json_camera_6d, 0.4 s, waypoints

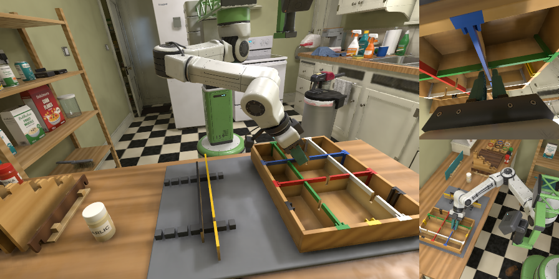R 258 51 547, 62 66 42, -9 -46 88, 17. Base. Camera 1247, -8 -88 -47
{"arm": {"position": [0.258, 0.051, 0.547], "rotation": [-0.777, 0.588, 0.227, -0.094, -0.464, 0.881], "gripper": 0.017}, "base": [0.000, 0.000, 0.000]}

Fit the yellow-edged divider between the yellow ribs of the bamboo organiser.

{"arm": {"position": [0.236, 0.021, 0.524], "rotation": [-0.761, 0.640, 0.102, -0.159, -0.337, 0.928], "gripper": 0.013}, "base": [0.000, 0.000, 0.000]}
